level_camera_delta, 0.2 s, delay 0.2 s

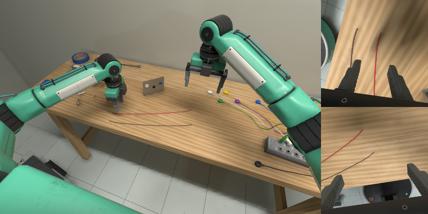R 160 409 488, 0 100 0, 94 0 -33, 110. L -191 555 532, -1 100 0, 13 0 99, 47. Camera 1430, 0 73 68, 100 0 0

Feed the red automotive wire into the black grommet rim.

R500500500500500500500 L505512504500489500500
